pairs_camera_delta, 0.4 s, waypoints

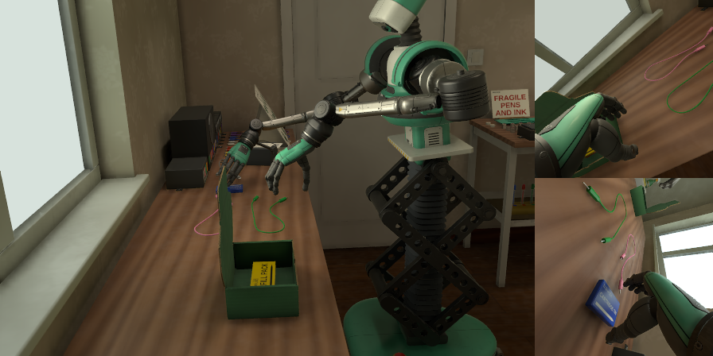R -140 5 1921, -55 82 19, -1 22 -97, 91, tips 15 -6 125, 21 100 125, 4 100 125, -12 100 122, -28 100 105. L 60 24 1394, 5 95 31, 100 -6 0, 62, tips 15 -8 124, 22 -85 126, 4 -85 126, -12 -86 121, -27 -87 109. Base. Camera 1371, -5 -95 -30

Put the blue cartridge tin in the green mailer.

R: position x=+0 y=+19 z=+4 rotation rx=+0.0 ry=-0.7 rz=-0.3 grip=-21 thumb thumb_x=+0 thumb_y=+12 thumb_z=+0 index index_x=+0 index_y=-13 index_z=+0 middle middle_x=+0 middle_y=-13 middle_z=+0 ring ring_x=+0 ring_y=-11 ring_z=+0 little little_x=+1 little_y=-10 little_z=+4 | L: position x=+0 y=+0 z=+0 grip=+1 thumb thumb_x=+0 thumb_y=+0 thumb_z=+0 index index_x=+0 index_y=-1 index_z=+0 middle middle_x=+0 middle_y=+0 middle_z=+0 little little_x=+0 little_y=+0 little_z=+0 | base forward=+0 left=+0 turn_left=+0.0
